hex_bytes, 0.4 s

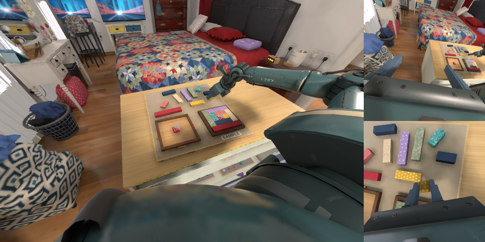R 161 389 571, -35 84 42, 77 0 64, 27. L -352 49 -60, -17 45 88, 98 1 19, 110. Base. Head -30 46. Camera 1258, 0 72 70, 100 0 0

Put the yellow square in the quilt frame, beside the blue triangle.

7AE51A7919FA7F34F4FF9800800800800800800000800800800800800
